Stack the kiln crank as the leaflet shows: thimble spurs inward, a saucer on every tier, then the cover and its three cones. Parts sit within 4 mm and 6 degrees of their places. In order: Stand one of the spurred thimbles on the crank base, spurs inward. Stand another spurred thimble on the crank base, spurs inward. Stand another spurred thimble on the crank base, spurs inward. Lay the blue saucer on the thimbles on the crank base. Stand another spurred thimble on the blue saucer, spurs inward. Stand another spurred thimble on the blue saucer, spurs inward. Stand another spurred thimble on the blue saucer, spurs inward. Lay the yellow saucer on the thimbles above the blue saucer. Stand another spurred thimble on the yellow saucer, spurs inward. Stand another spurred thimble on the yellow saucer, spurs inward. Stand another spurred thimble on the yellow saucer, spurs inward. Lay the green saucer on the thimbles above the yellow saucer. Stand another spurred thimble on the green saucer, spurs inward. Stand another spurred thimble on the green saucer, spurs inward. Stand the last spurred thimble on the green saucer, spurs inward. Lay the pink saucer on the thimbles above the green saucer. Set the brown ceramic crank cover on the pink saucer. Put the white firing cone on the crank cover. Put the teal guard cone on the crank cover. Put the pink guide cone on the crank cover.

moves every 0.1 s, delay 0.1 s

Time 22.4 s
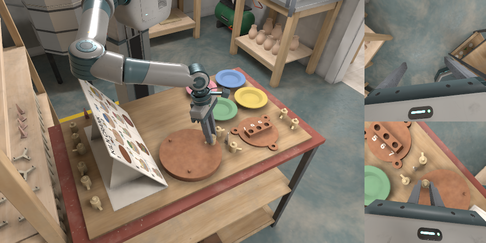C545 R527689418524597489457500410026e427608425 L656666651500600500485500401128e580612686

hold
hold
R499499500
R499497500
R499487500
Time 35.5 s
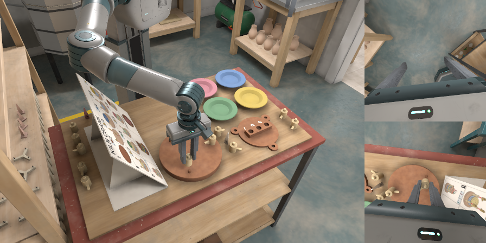C545 R504682388500600500410500457026e428600425 L656666651500600500485500401128e580611687

R498500499
hold
hold
R498499500
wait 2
R500501496500501500500
R502504493
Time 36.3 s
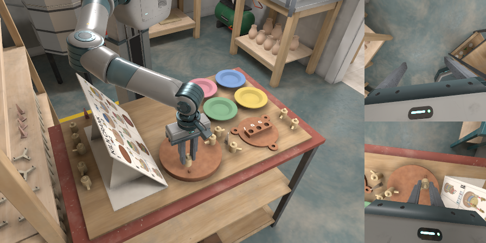C545 R503683388500600500410500457026e428600425 L656666651500600500485500401128e580611687

R503507491500501499500
R503508491
R502508494
R501507497499500500500
R500508499
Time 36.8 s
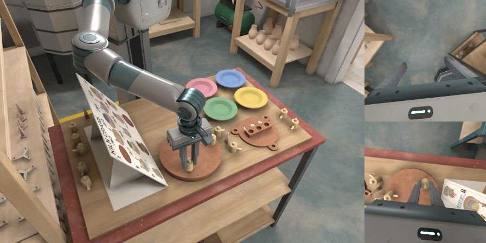C545 R505686384500600500409500458026e431602425 L656666651500600500485500401128e580611687

R499509500
R499510500
R498509500
hold
hold
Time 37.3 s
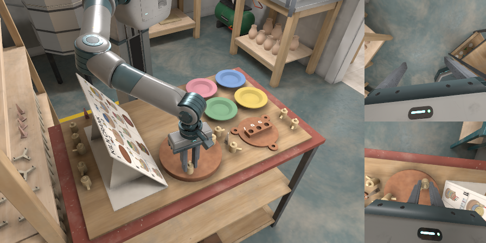C545 R505689384500600500409500458026e432604425 L656666651500600500485500401128e580611687

hold
R499500500500500500518
hold
hold
hold
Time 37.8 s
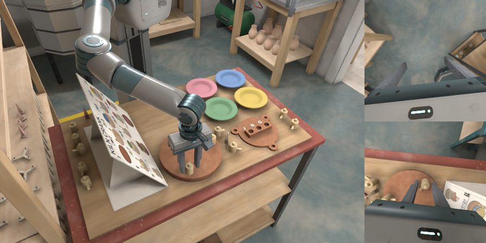C545 R505690384500600500409500458044e432604426 L656666651500600500485500401128e580611687

R498498501
R498491501
R500482501
R507475506
R517472512
R530477523500499500500
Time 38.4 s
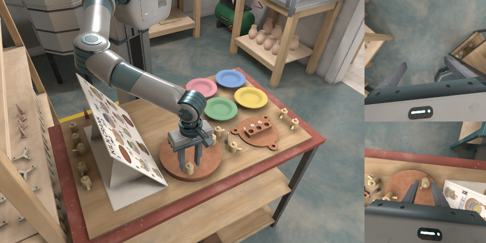C545 R506685385500600500409500458044e432601425 L656666651500600500485500401128e580611687

R542483530500498500500
R551491536500497500500
R554496539500497500500
R555499539500497500500
R554502539e551502515
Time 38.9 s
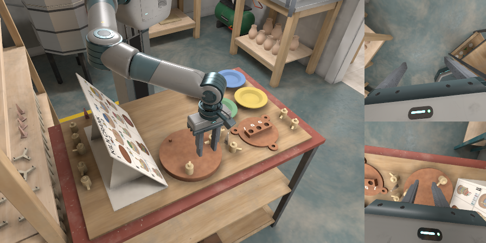C545 R524679398500600500411500455044e446600428 L657666651500600500485500401128e580611687

R552508538500497499500e550504517 Le502502497
R549513535
R537512528500498499500
R524510518
R512506510
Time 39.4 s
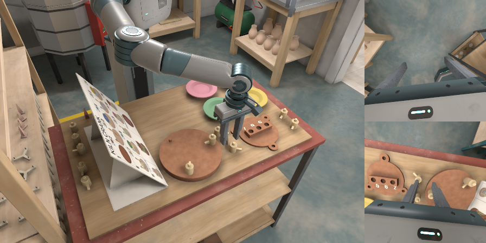C545 R543683411500600500412500452044e462602434 L657666651500600500485500401128e580611687

R506503505
R503501503
R501500502
hold
hold
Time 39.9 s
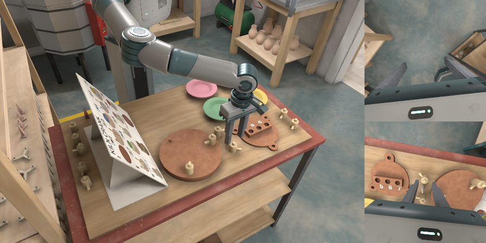C545 R546685413500600500412500452044e464603435 L656666651500600500485500401128e580611687

hold
hold
R500508500501499500500
R501517500
R501525501
R500526500
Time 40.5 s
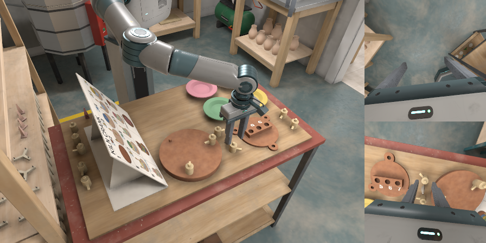C545 R547688413500600500412500452044e466605436 L656666651500600500485500401128e580611687

R499522501
R499516500
R498510500
hold
hold
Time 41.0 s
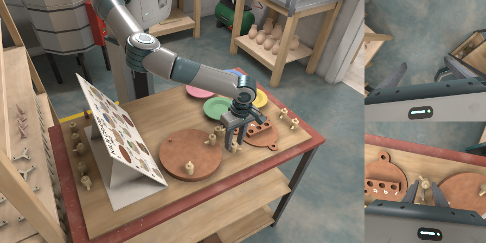C545 R547696413500600501413500451044e467609437 L656666651500600500485500401128e580611687

hold
R498500500500500500460
R498500500500500500460
R499500500500500500473
hold
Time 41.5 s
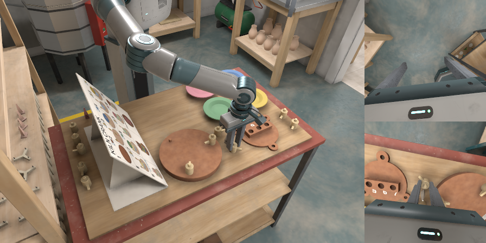C545 R547696413500600500413500451026e467609437 L656666651500600500485500401128e580611687

hold
hold
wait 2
R498491500
R497481501
R489467502500502500500
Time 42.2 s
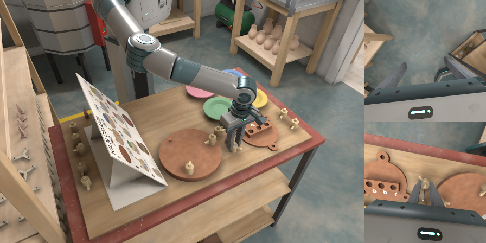C545 R547694413500600500413500452026e466608437 L657666651500600500485500401128e580611687

R478456504500504500500
R465450506500507500500
R455449507501509500500
R445458509501510500500
R437470511501511500500
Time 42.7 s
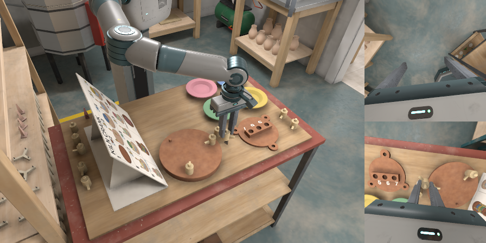C545 R534676415500600499409500459026e450597429 L656666651500600500485500401128e580611687

R431483512501511501500
R427492512502511501500e431492489
R426500513502510501500
R426507513502510501500
R429518513501511501500
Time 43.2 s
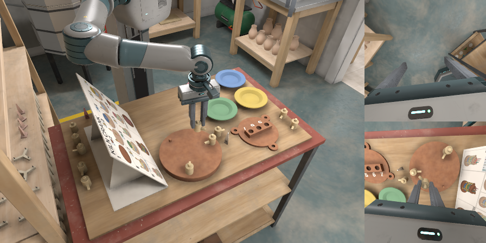C545 R507673420500600500404500473026e422594424 L656666651500600500485500401128e580611687

R435526512501511501500
R450525509501508500500
R467518506501505500500
R481511503
R489506502
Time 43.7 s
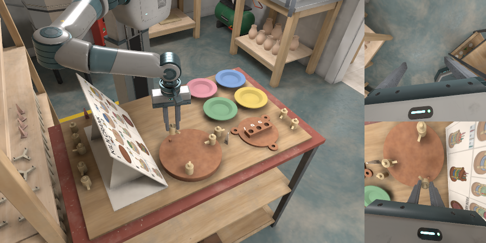C545 R488681423500600501401500483026e404598425 L656666651500600500485500401128e580611686

R493503501500501500500
hold
R497500501500501500500
hold
R498500500
hold
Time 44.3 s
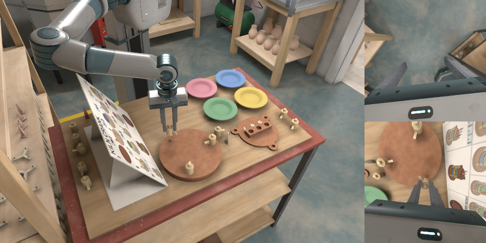C545 R487682423500600501401500485026e403598425 L656666651500600500485500401128e580611686

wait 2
R499502496
R499505493
R500508490
R500509491
R500509493499499500500
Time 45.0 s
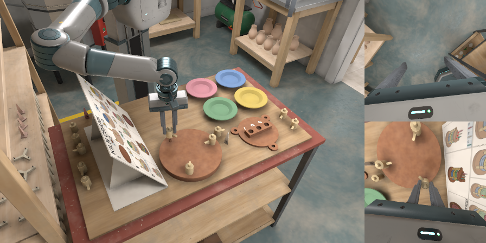C545 R487685421500600501401500485026e403599425 L656666651500600500485500401128e580611686

R500508496
R500508499
R499509500
R499509501
R499509500
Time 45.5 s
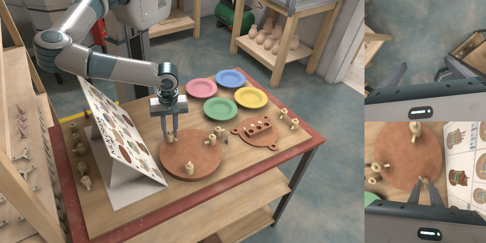C545 R487688420500600500401500484026e404601425 L656666651500600500485500401128e580611686

hold
hold
hold
R499501500500500500518
hold
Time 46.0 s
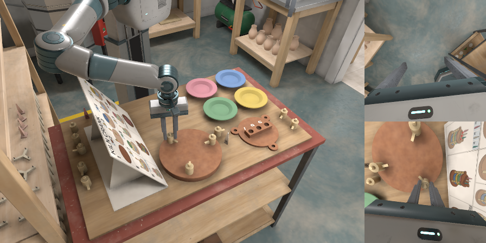C545 R487690420500600500401500484043e405602425 L656666651500600500485500401128e580611686

hold
hold
R498498500
R498491500e500495500
R499483500e499492500
R499471500e499486499
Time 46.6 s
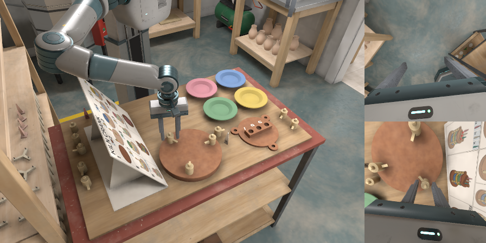C545 R487689420500600500401500484044e404600425 L656666651500600500485500401128e580611686

R499462501
R499452501
R499447501
R499456500
R499469500
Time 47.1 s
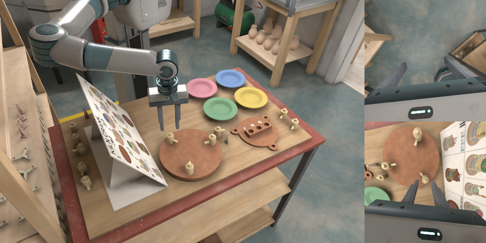C545 R487672420500600500401500484044e402594425 L656666651500600500485500401128e580612686

R499483500
hold
hold
hold
hold
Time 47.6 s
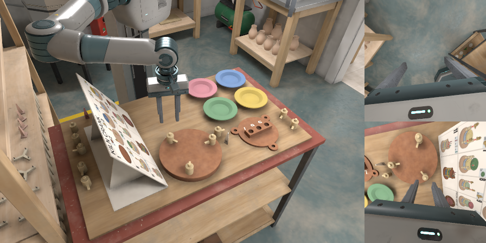C545 R487667420500600500401500484044e402593426 L656666651500600500485500401128e580612686

B501503496
B503513485
B505526469
B508538454
B511548442
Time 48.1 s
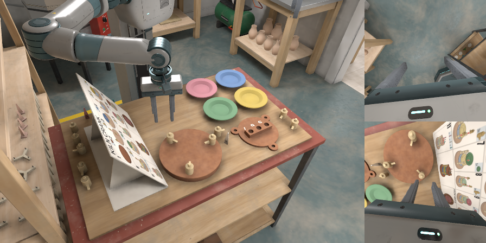C545 R479667422500600501400500492044e396593436 L668665638500600500476500403128e596612680

B514554434
B515557431
B514556432
B512551437
B511543446
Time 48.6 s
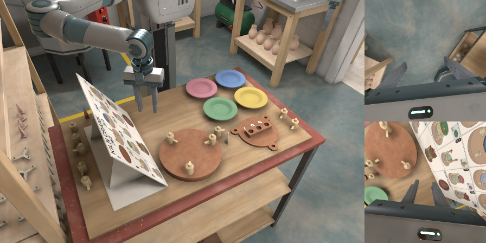C545 R464667435499600500401499517044e385593468 L700667598499600500453500412128e639612656

B508533459
B504520475
hold
hold
hold
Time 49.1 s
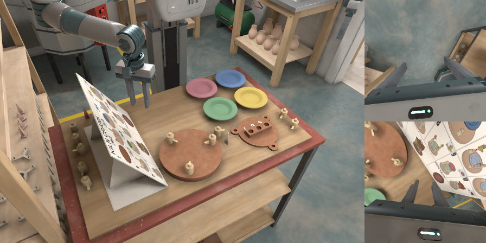C545 R458667440500600500403500525044e383593480 L707666583500600500446500416128e651612646

hold
hold
hold
hold
hold
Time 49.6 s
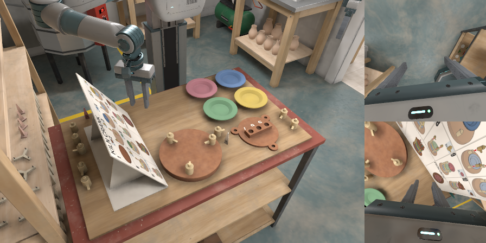C545 R459667440500600500403499525044e383593479 L707666583500600500446500416128e651612646

hold
hold
hold
L487501494497503502493
L473502487494506504482
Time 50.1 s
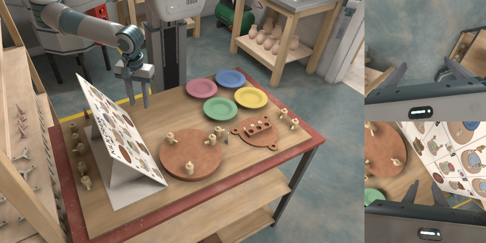C545 R458667440500600500403500525044e383593479 L706666582499600500446499416121e651612646

L454504477491510507500
L442505471488512509489
L433506467487514511500
L429506465486515512488
L428504465486515514500
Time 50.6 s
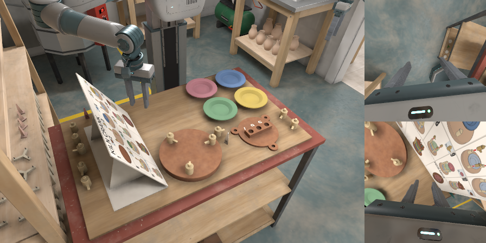C545 R458667440500600500403500525044e383593479 L685669571487598486434481427087e649611653

L427503465487515515489
L427501465487515515500
L426499465488516515488
L426498466488516516500
L426498467489516516489e501520483
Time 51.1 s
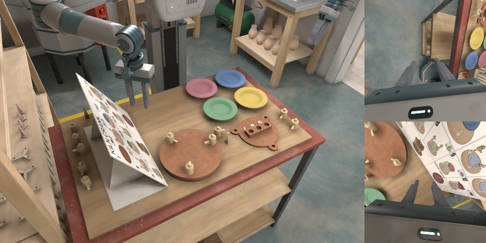C545 R458667440500600500403500525044e383593479 L656670557465590475427457448064e649615653

L426497467489515517500
L427497467490515517488
L427497468491515518500
L427497468492516518489
L428499469493516518500
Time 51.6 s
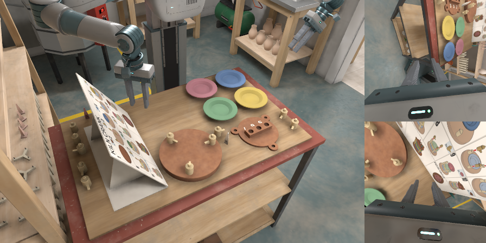C545 R458667440500600500403500525044e383593479 L627669543440575474431434470030e649626643

L430502470494516518490
L433512472494515518500
L436522474495515518500
L439530476496515518500
L440534477497515518500
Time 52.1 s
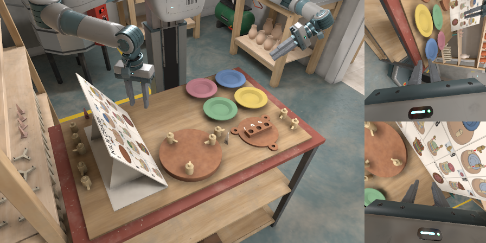C545 R458667440500600500403500525044e383593479 L601675532419556485445417489020e644644626

L441535478497515518500
L444534479498514517500
L456527484499511514500
L470518489500507509500
L483510495500504505500
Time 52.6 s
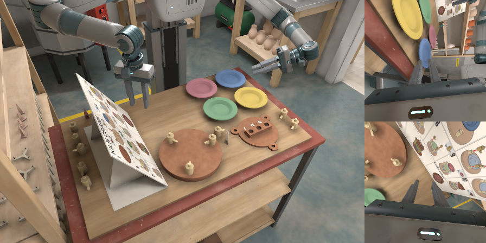C545 R458667439500600501403500525044e383593479 L581687523407537499463407499020e633660609

L491505498
L495503499499501501500
hold
hold
L500500501500500500500
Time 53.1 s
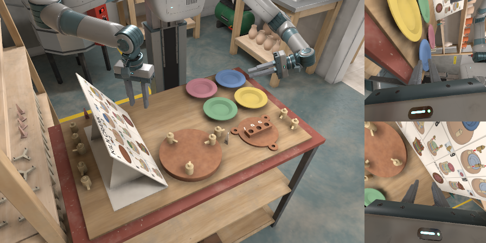C545 R458667440500600501403500525044e383593479 L579689522406534501466406501020e631662607

L500499501
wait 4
L501500501
hold
hold
hold
L501505501
L501511500500501500500e498500494
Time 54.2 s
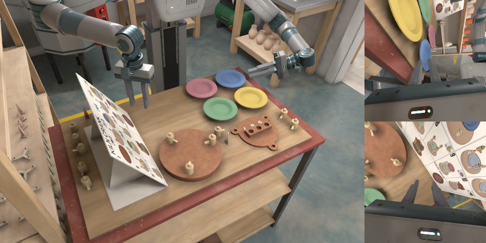C545 R458667440500600501403500525044e383593479 L579690522406534501466406501020e631662606

L499516501
L495516501
L490513501
L485508501500500500500
L483504501
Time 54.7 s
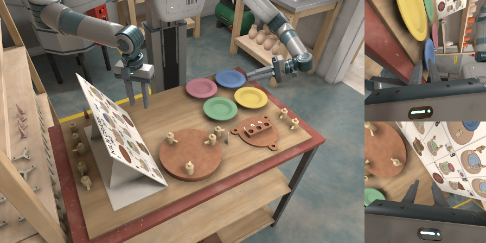C545 R458667440500600501403500525044e383593479 L577695522406534502466406501020e629664605

L484501501
L488500501
hold
hold
L499499502
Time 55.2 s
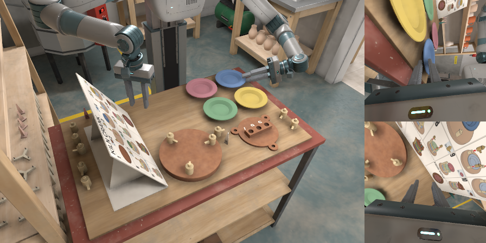C545 R458667440500600501403500525044e383593479 L573696522406534502466406501020e628665606

L499499502500500500480
hold
L499499501
hold
hold
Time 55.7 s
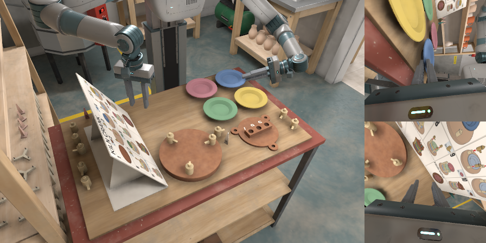C545 R458667440500600500403500525044e383593479 L572695522406533502467406501009e628665606

hold
L500493501500500503500
L500485501500500507500
L500475501500500511500
L500469499500499513500
